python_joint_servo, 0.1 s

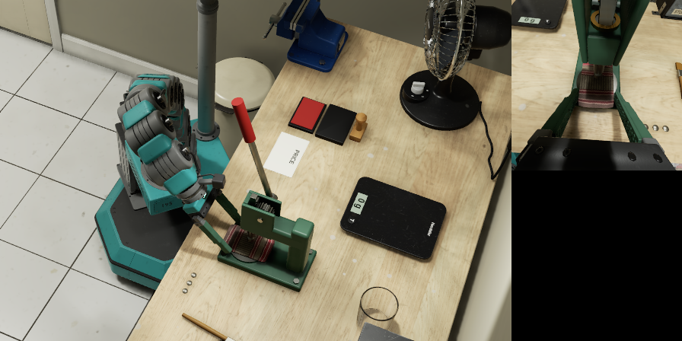R joints 24 8 1 9 -142 -34 -55, 627 -39 925, 46 47 -75, 71 -71 -1, 68. Torso joints 193. Camera 1593 -474 2512, -55 27 -79, 38 92 5
arm.servo_j([0.416, 0.135, 0.016, 0.153, -2.478, -0.593, -0.959])
arm.gripper.move(0.068)
torso.move(0.193)

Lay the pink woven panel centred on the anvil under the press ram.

arm.servo_j([0.417, 0.133, 0.015, 0.161, -2.478, -0.586, -0.973])
arm.gripper.move(0.058)
